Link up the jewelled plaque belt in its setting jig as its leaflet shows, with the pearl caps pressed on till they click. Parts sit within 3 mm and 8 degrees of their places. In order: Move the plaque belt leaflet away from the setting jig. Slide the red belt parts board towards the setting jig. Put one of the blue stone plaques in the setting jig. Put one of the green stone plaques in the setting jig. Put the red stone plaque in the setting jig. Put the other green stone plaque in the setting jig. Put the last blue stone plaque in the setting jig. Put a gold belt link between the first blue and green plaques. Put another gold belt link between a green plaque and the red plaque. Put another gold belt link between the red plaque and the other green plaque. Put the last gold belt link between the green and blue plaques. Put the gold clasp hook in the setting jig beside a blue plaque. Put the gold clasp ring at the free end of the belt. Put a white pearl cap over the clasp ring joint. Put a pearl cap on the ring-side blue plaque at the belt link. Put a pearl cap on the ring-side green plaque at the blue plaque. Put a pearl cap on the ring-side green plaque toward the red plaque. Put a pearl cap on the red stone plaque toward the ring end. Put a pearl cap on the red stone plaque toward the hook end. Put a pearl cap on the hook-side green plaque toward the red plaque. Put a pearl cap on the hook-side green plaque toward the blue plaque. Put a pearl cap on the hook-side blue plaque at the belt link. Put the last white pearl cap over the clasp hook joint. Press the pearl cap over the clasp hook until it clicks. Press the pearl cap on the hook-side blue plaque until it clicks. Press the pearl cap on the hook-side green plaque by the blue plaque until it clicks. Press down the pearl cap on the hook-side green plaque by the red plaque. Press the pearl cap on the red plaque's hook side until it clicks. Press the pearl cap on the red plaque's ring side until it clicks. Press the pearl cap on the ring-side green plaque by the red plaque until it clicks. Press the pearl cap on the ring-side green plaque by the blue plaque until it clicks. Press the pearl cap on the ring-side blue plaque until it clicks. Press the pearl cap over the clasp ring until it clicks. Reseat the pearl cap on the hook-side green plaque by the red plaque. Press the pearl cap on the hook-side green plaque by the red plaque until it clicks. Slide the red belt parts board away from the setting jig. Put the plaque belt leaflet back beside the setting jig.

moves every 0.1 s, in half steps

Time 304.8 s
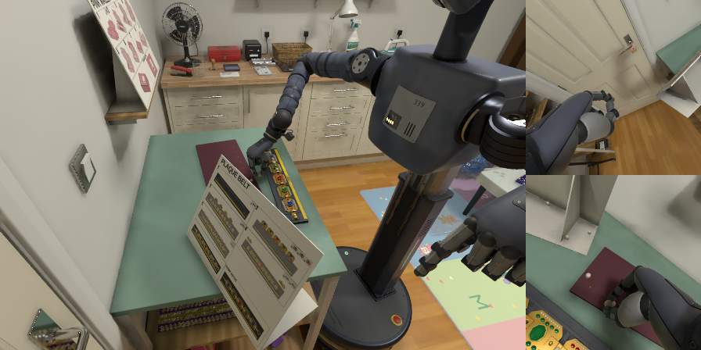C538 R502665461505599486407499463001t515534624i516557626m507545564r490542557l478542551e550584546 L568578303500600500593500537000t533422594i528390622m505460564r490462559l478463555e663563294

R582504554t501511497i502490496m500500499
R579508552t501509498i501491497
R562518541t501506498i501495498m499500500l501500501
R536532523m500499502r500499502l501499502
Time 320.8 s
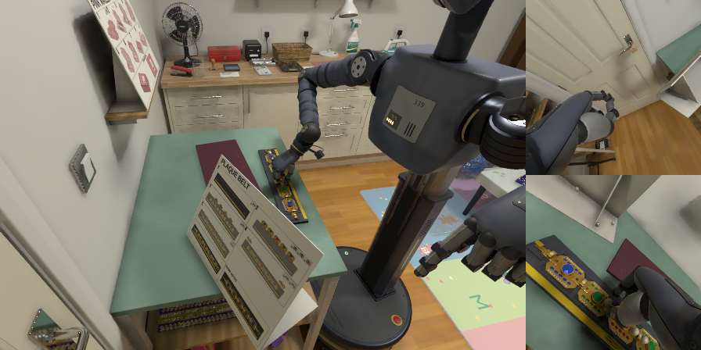C538 R524672454500600500407500463000t515537624i516558626m507545566r490542559l479541553e552600541 L568578303500600500593500537000t533422594i528390621m505460564r490462559l478463555e663563294

Rt501509497i502487495m500500498l500501498
Rt501504499i501494498m500500499r500500499l500500499
Rt500500499i500501500m500500501r501500501l500499501
Rt500499500i500503501
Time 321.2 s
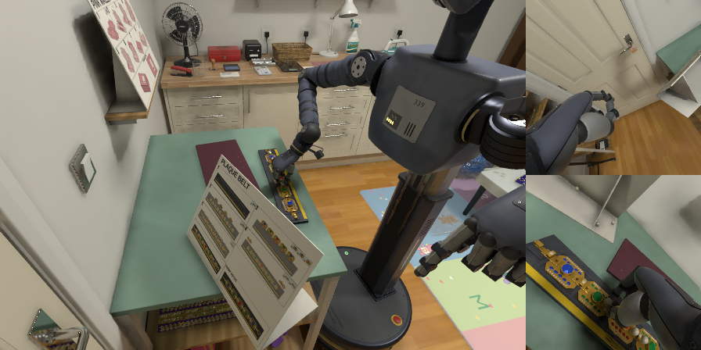C538 R523672454500600500407500463000t515536624i516558626m507545565r490542558l478541552e552600541 L568578303500600500593500537000t533422594i528390622m505460564r490462559l478463555e663563294

Rt500497500i499503500
Rt500496501i499504500
R500500500t500491500i499508499m500500502r500500502l501500502
Ri500506499r499499504l501498503
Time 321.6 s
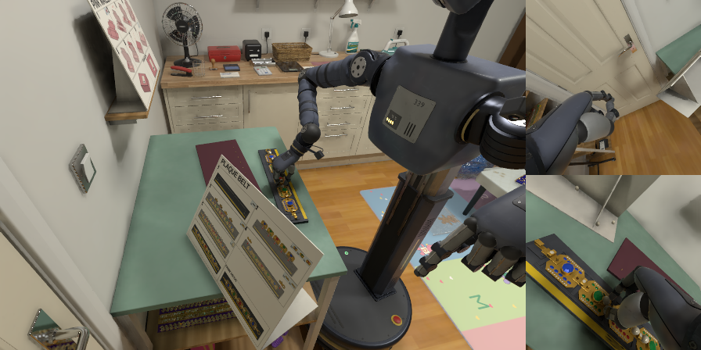C538 R524673454500600500407500463005t516534624i515562626m507545566r491542559l478540553e552601541 L568578303500600500593500537000t533422594i528390622m505460564r490462559l478463555e663563294

Ri500503499m500500502r499499505
Rt500499501m500500502r500499504l500499503
Ri500499500r500499503
R500490500m499500502r500500502l500500502
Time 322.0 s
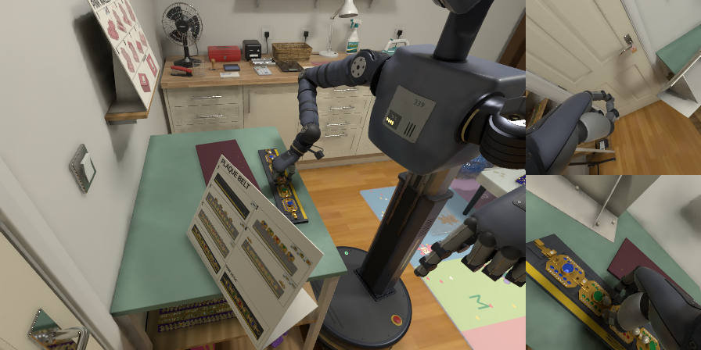C538 R524673454500600500407500463013t516528625i515566625m507545569r490541564l479539557e552601541 L568578303500600500593500537000t533422594i528390621m505460564r490462559l478463555e663563294

R500472500m499500502r500500502l500500502
R500462500r500500501
R500462500m500500502
R500472500m500500502
